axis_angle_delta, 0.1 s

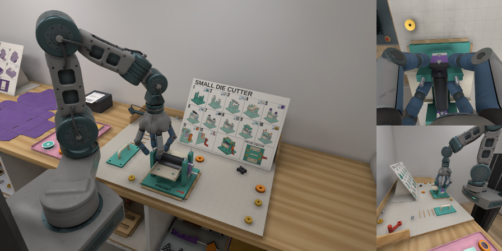R 387 -72 137, -1 -1 -100, 70 -71 0, 48, tips 0 -34 157, 33 0 157, 0 33 157, -33 0 157. Base. Camera -269 -471 711, 78 33 -52, 42 -91 5

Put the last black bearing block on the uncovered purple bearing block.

position: 0.3 -0.5 3.0; rotation: 0.57 -0.33 -0.75 0.3; gripper: 5.2; thumb: 0.0 -0.2 0.0; index: 0.2 0.0 0.0; middle: 0.0 0.2 0.0; ring: -0.2 0.0 0.0
base: 0.0 0.0 0.0
